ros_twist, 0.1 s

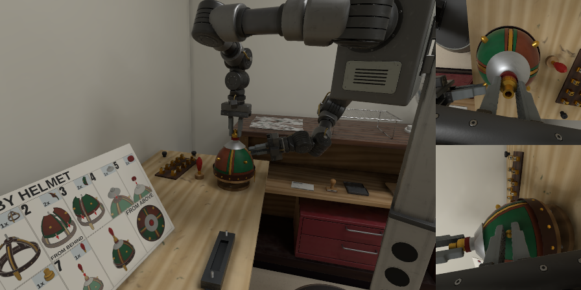R 466 1 133, 83 49 -26, -11 -31 -95, 11. L 498 86 225, 0 0 -100, 96 27 0, 24. Base. Camera -79 914 524, 59 -74 -33, -78 -63 1

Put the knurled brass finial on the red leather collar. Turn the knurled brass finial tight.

right_twist: {linear: {x: 0.000, y: 0.000, z: 0.000}, angular: {x: 0.00, y: 0.00, z: 0.00}}
right_gripper: {position: 0.007}
left_twist: {linear: {x: 0.000, y: 0.000, z: 0.000}, angular: {x: 0.00, y: 0.00, z: -1.98}}
left_gripper: {position: 0.013}
cmd_vel: {linear: {x: 0.000, y: 0.000}, angular: {z: 0.00}}
